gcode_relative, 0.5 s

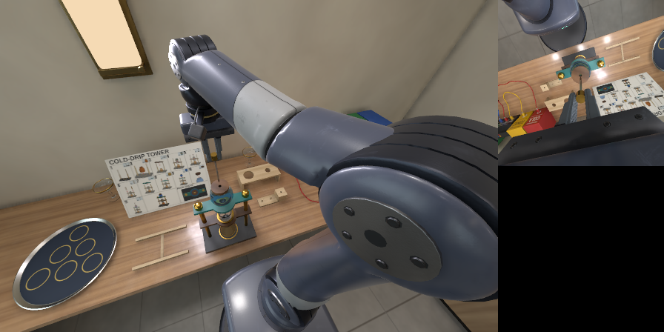R 374 110 488, 3 0 -100, 0 100 0, 16. Base. Camera 17 129 803, 66 -22 -72, -31 -95 0

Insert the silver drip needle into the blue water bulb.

G91 G1 X-0.6 Y0.0 Z-14.8 A0.0 B0.0 C0.0 S7.9
